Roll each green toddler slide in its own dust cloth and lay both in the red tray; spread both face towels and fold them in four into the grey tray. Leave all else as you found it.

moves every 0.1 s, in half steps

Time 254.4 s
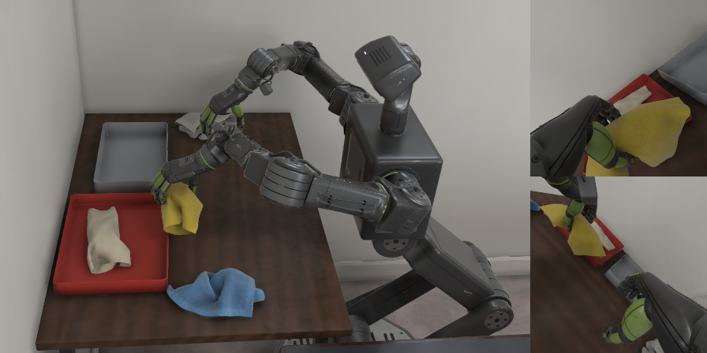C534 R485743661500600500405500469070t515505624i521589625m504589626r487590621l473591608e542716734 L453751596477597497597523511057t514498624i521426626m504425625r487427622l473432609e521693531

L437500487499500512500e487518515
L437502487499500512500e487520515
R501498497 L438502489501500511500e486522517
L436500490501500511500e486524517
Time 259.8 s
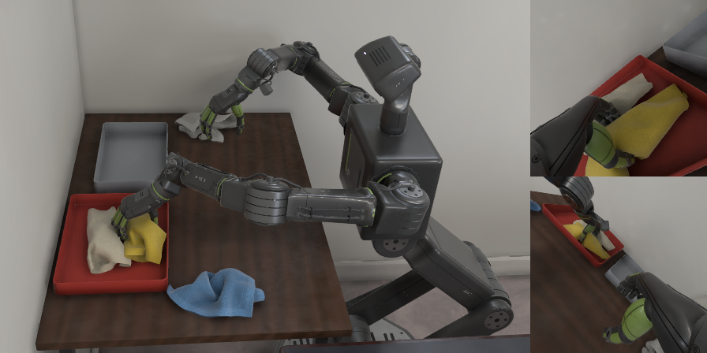C534 R485743661500600500405500469070t515505624i521589625m504589626r487590621l473591608e541716734 L432776593491600499599509511057t514498624i521426626m504425625r487426622l472430609e513712540

L506498499t501494500i500489499m500490500r500489500l500484500
L506496499t501498500i500488499m500489500r500487500l501488499
L505496497i500490499m500493500r500491500
L505496497t500503500i500494500m500495500r500494500l500494499
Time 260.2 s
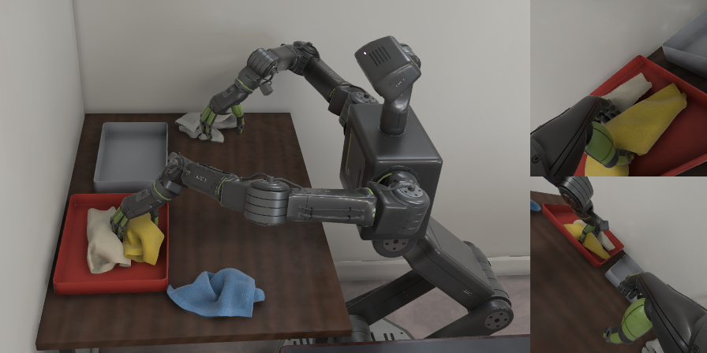C534 R485743661500600500405500469070t515505624i521589625m504589626r487590621l473591608e541716734 L433775593491600499599509511066t515493624i521412625m504413625r487412622l473413609e513712540

L506498499i500498500l499495499e498494505
L506498499t500503500i500499500m500497500r500497500l499496499
hold
L504496498m500499500
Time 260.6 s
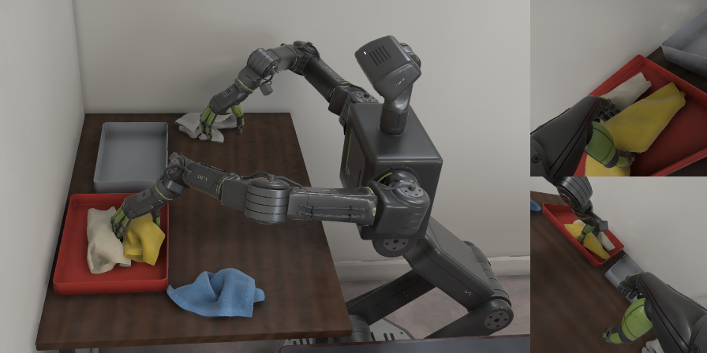C534 R485743661500600500405500469070t515505624i521589625m504589626r487590621l473591608e541716734 L434775593491600499599509511072t515497624i521409625m504409625r487408622l472407608e514711540

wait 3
L502498499
hold
hold
L502484499t500501500
L504466498t500502500i500499500m500499500r500499500l500499499
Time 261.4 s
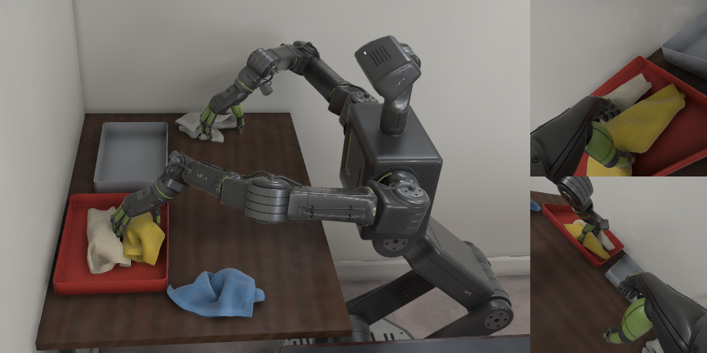C534 R485743661500600500405500469070t515505624i521589625m504589626r487590621l473591608e541716734 L434773593491600499599509511073t515497624i521409625m504409625r487408622l472407608e514711540

L504450498
L505442497
L507442497m500499500l500497499
L510448493e507470497
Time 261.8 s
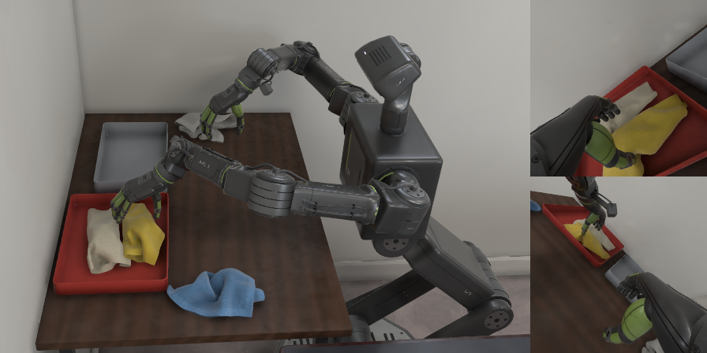C534 R485743661500600500405500469070t515505624i521589625m504589626r487590621l473591608e541716734 L435762593491600499599509511075t515498624i521408625m504408625r487408622l473408608e515705538

L517454484501500497500
L527456472500500496500
L534460460
L538464454501500497500
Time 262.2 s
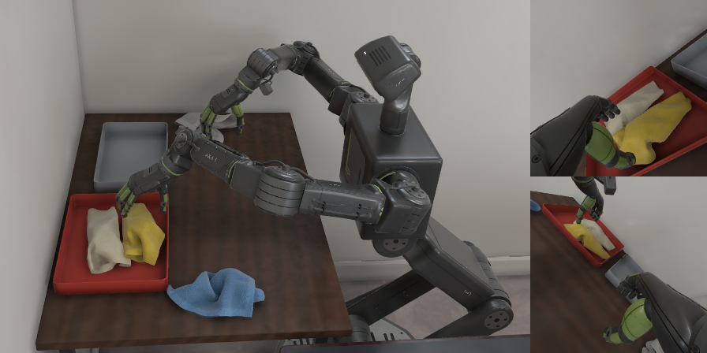C534 R485743661500600500405500469070t515505624i521589625m504589626r487590621l473591608e541716734 L440753586493600499599507511075t515498624i521408625m504408625r487408622l472406608e519699532

L534474460
L528484470
L517492484499500498500
L506496495
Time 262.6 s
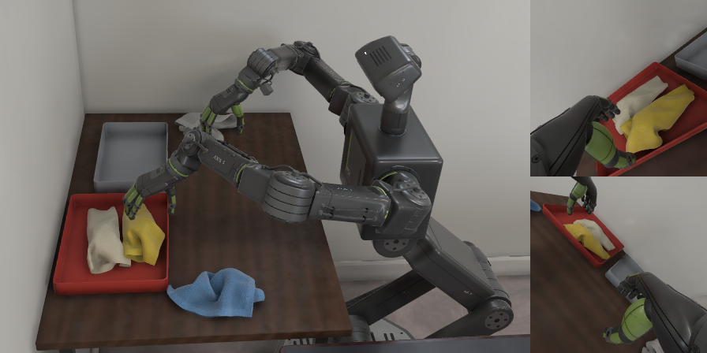C534 R485743661500600500405500469070t515505624i521589625m504589626r487590621l473591608e541716734 L445750581494600499599506511075t515498624i521408625m504408625r487408622l472406608e523697524

hold
hold
B499500500
B490500500
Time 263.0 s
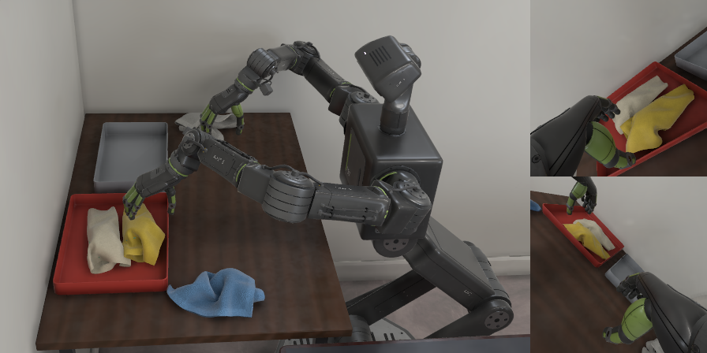C534 R485743661500600500405500469070t515505624i521589625m504589626r487590621l473591608e542716734 L445750581495600499599505511075t515498624i521408625m504408625r487408622l472406608e523697524

B475500500
R511494499 B461500500
B454500500
B454500501
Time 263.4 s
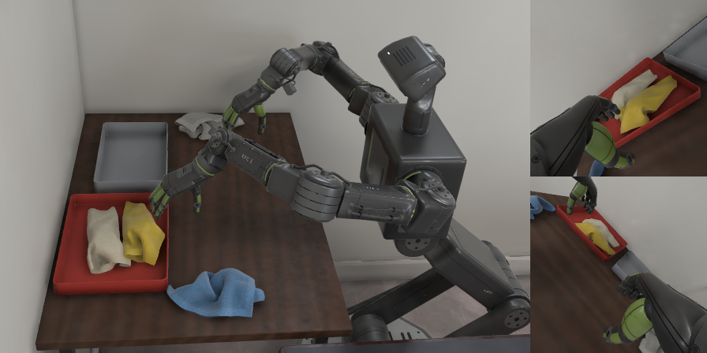C534 R503742663500600500405500469070t515505624i521589625m504589626r487590621l473591608e557716736 L463749583494600499599506511075t515498624i521408625m504408625r487408622l472406608e538696525

B464500501
B481500500
hold
hold
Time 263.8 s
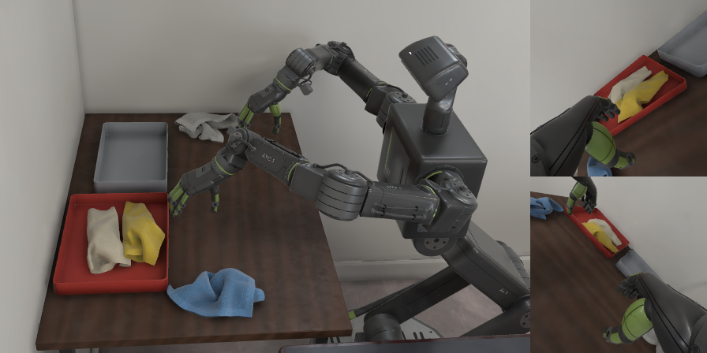C534 R510743664500600500405500469070t515505624i521589625m504589626r487590621l473591608e566716737 L470750583494600499599506511075t515498624i521408625m504408625r487408622l472406608e547697527

hold
hold
hold
hold
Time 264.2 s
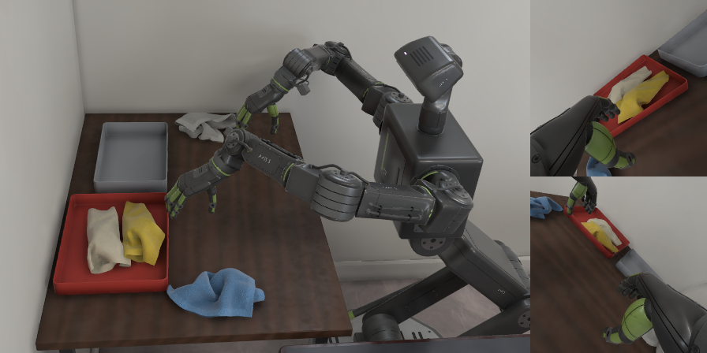C534 R509743664500600500405500469070t515505624i521589625m504589626r487590621l473591608e566716737 L470750583494600499599506511075t515498624i521408625m504408625r487408622l472406608e547696527

hold
hold
hold
L505498496m500501500
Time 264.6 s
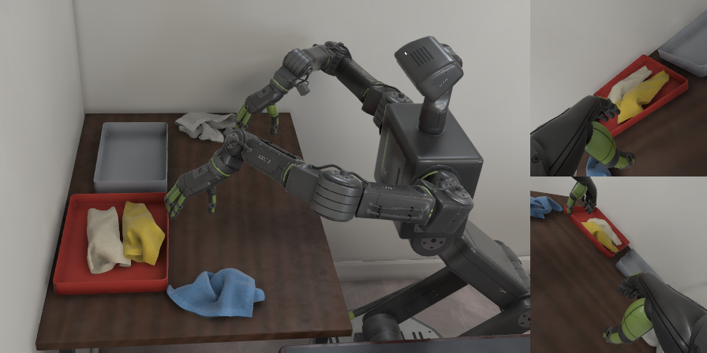C534 R509743664500600500405500469070t515505624i521589625m504589626r487590621l473591608e566716737 L469750583495600499599505511075t515498624i521408625m504408625r487408622l472406608e547697527

L513496485
L520496471500502500500t500499500i500502500r500501500l500501500
L531500457500504500500i500501500m500501500
L539502445500504500500i500502500r500502500l500502501
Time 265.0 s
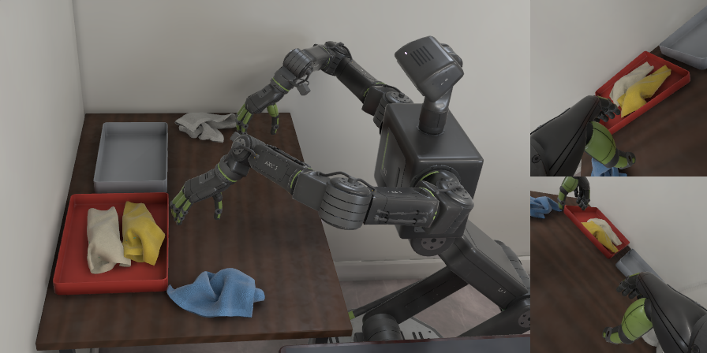C534 R509743664500600500405500469070t515505624i521589625m504589626r487590621l473591608e566716737 L474750576494600499599506509074t515498624i521410625m504409625r487408622l472407608e550697521

L542502439500504500500t500494500i500504500m500502500
L540502440500506500500t500497500i500502500m500503500r500503500l500502501e543502441
L540504442502506499500t500495500i500503500m500502500e545504444
L540508442502504499500t499500500i500501500m501500500r500502500l500502501e546510446
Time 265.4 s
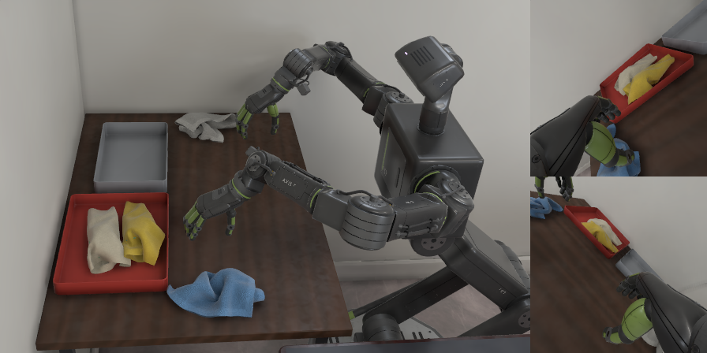C534 R509743664500600500405500469070t515505624i521589625m504589626r487590621l473591608e566716737 L483752563494600500600506506066t515493624i521413625m504411625r487411622l472409609e560698507

L538508443500504500500t499499500m500502500e546512451
L536508444499504498500i500501500m500501500r500502500l500502500
L538510443499506498500t500495500i500504500
L536510444500506500500t500498500i500502500m500503500r500503500l500501500
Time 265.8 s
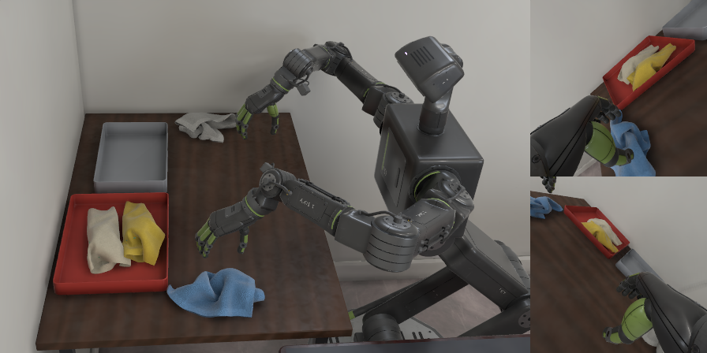C534 R509743664500600500405500469070t515505624i521589625m504589626r487590621l473591608e566716737 L491754551495600500600505502062t515491624i521416625m504412625r487413622l472412609e570701497

L534512445500504500500t500496500i500503500m500502500l500501500
L534516445500504500500t500499500i500500501m500503500r500502500l500502500
L535522447500506500500m500502500
L533526447500506500500i500501500m499500500r500502500l500501500
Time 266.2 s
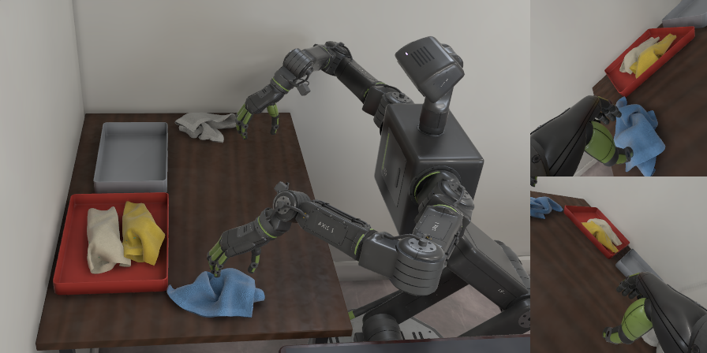C534 R509743663500600500405500469070t515505624i521589625m504589626r487590621l473591608e566716737 L497758540494600500600506499059t515490624i521416626m504415625r487415622l472414609e582707488

L531532448500506500500t500496500i500504500m500501500l500501500e552520474
L530534451500506500500t500499500i500501500m500502500e549524477
L524528461500504500500t500496500i500501500l500501500e542524481
L517522470500504500500t500501500i500499500e528516489
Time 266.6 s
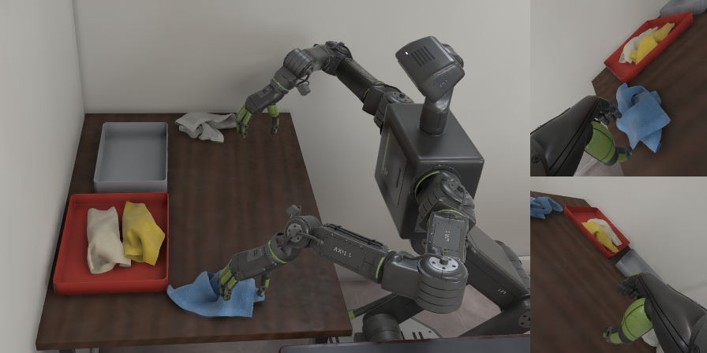C534 R509743663500600500405500469070t515505624i521589625m504589626r487590621l473591608e566716737 L503765530494600500600506495055t515487624i521418626m504417625r487417622l472415609e592712483

L509510487
L503502497
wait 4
L501498502
hold
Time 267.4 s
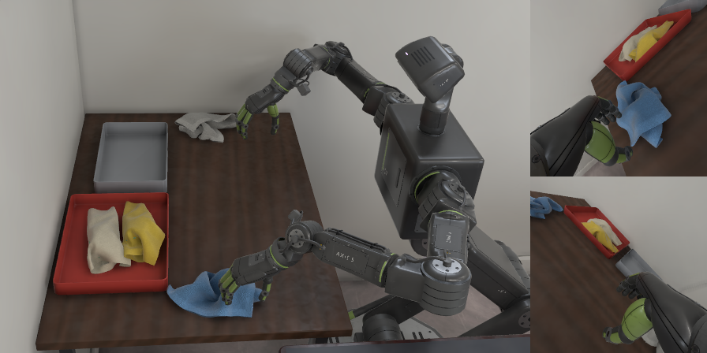C534 R509743663500600500405500469070t515505624i521589625m504589626r487590621l473591608e566716737 L504766528494600500600506493056t515488624i521418626m504417625r487417622l472415609e594713482

L501498502
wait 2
L501504502
L501510502
L499516503
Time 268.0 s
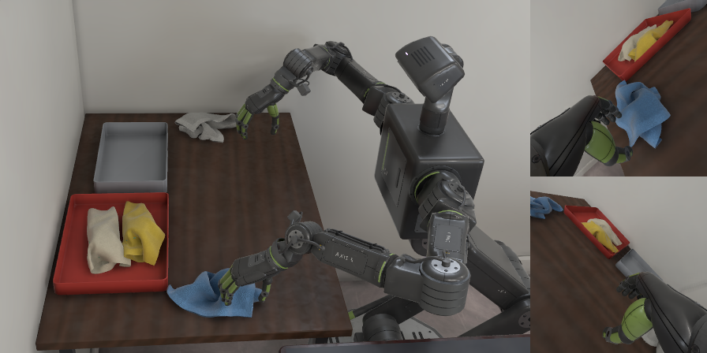C534 R509743663500600500405500469070t515505624i521589625m504589626r487590621l473591608e566716737 L504767528494600500600506493056t515488624i521418626m504417625r487417622l472415609e594713482

L499520503
L499524503
L499524503
L499522503
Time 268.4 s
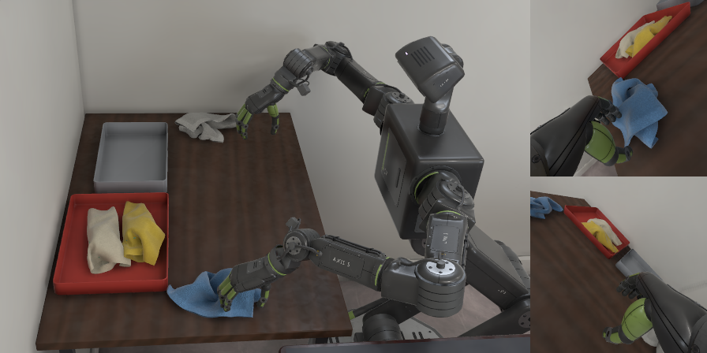C534 R509743663500600500405500469070t515505624i521589625m504589626r487590621l473591608e566716737 L503773529494600500600506493056t515488624i521418626m504417625r487417622l472415609e592715483

L498522501
L498518501
L498512501
L501506502
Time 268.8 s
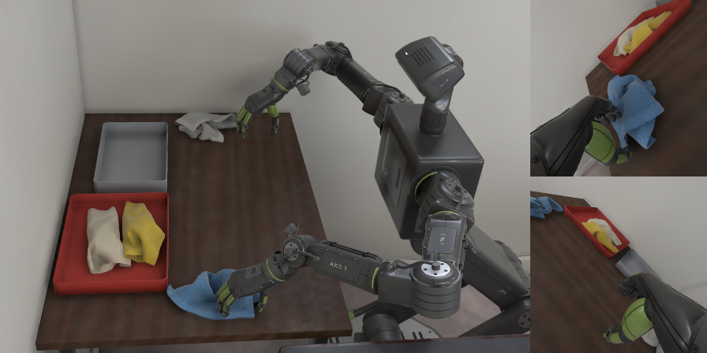C534 R509743663500600500405500469070t515505624i521589625m504589626r487590621l473591608e566716737 L502777529494600500600506493056t515488624i521418626m504417625r487417622l472415609e591716483

hold
hold
hold
Lt500497500i500501500m500501500r500506500l500505500
Lt501491500i500504500m500502500
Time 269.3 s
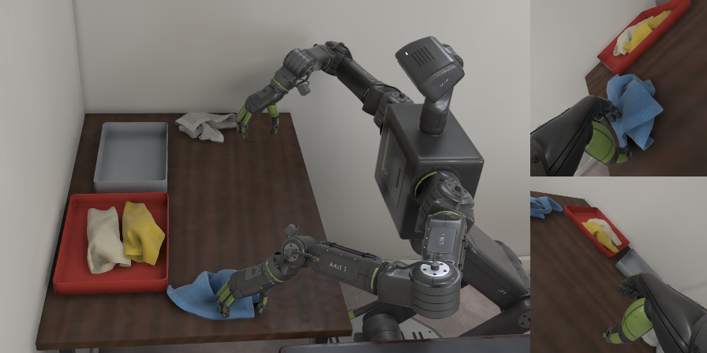C534 R509743663500600500405500469070t515505624i521589625m504589626r487590621l473591608e566716737 L502778529494600500600506493054t515487624i521418626m504418625r487420622l472418609e591716483

Lt501482497i500509499m500505499l500504500
Lt502472494i500515498m500509499r500503500l500503500
Lt502475493i499515497m500510498r500505500l500505500
Lt501488497i500510498m500509499r500508500l500508500
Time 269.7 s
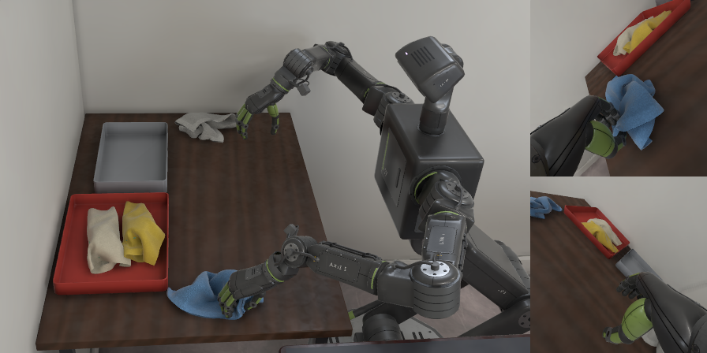C534 R509743663500600500405500469070t515505624i521589625m504589626r487590621l473591608e566716737 L502778529494600500600506493012t517459619i521434623m504428624r487426622l472424609e591716483

L500498500t499501501i500504500m500506500r500509500l500508500
Lt499506503i500501501l500506500
L500498500501500502500t499508503i500499501m500500501r500502500l500502500
Lt499511503i500496501m500498501r500498500l500499500
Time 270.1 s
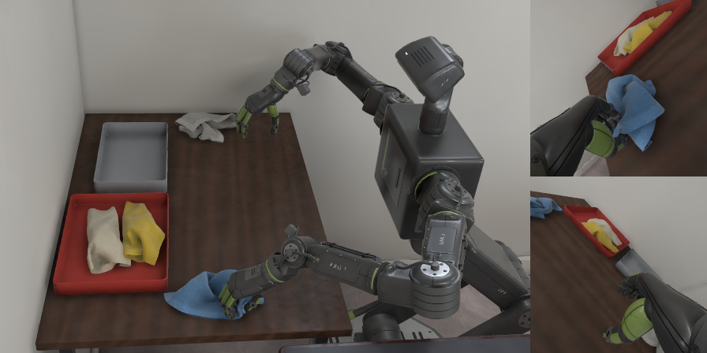C534 R509743663500600500405500469070t515505624i521589625m504589626r487590621l473591608e566716737 L502778529494600501600506493017t516465622i521435624m504432624r487433622l472431609e591716483

Lt499513503i500495501r500496500l500497500
Lt499508502i500498501m500501501r500499500l500499500
hold
Lt500498500i500503500m500503500r500503500l500503500
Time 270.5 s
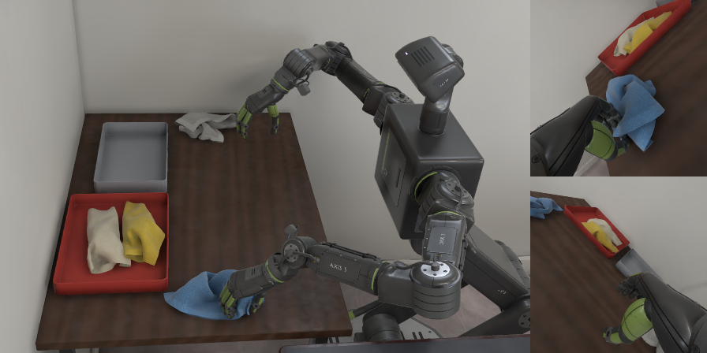C534 R509743663500600500405500469070t515505624i521589625m504589626r487590621l473591608e566716737 L502778529494600501600507493028t515475624i521432625m504432626r487431622l472429609e591716483

Lt501489498i500504499m500502499r500506500l500506500
Lt502480494i500509497m500504498
L502496499499500503500t503472490i500514496m500507498
Lt503476490i500513496m500507498r500502500l501502500
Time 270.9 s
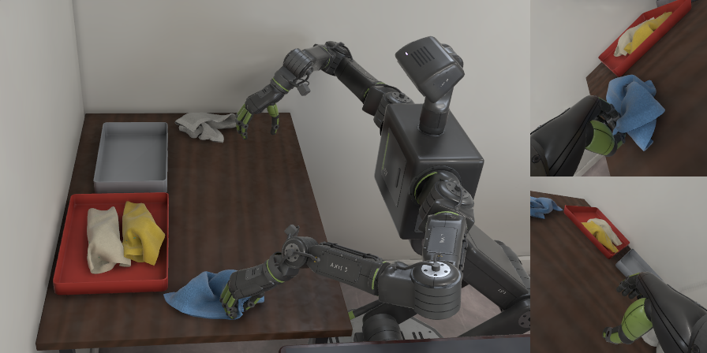C534 R509743663500600500405500469070t515505624i521589625m504589626r487590621l473591608e566716737 L502777529493600500599508493004t516457620i521439624m504437624r487437622l472435609e591716483

Lt502481491i499512496m500506498r500502500l501502500
L500498500t502481491i499514496m501506498r500503500l500503500
Lt502481490i499515495m501507498r500503500l500503500
Lt503480490r500503500l500503500
L500498500501500502500t503479490i499516495m500508498r500503500l500503500
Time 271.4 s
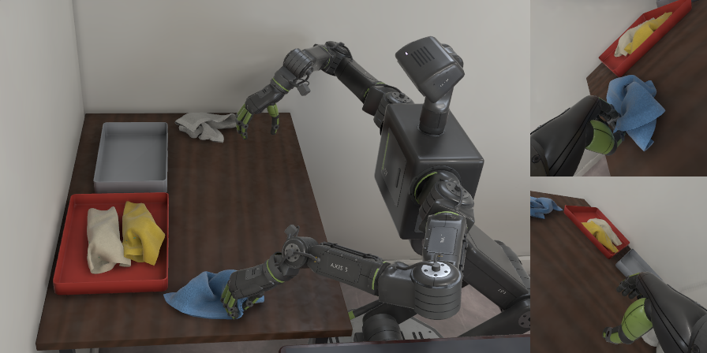C534 R509743663500600500405500469070t515505624i521589625m504589626r487590621l473591608e566716737 L502777529492600500599508493002t516456620i521439624m504439624r487440622l472439609e591716483

Li499516494
Lt503478489i499517494m500508497
Lt503477488i500518493m500509496r500502500l500502500
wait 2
Lm501508497
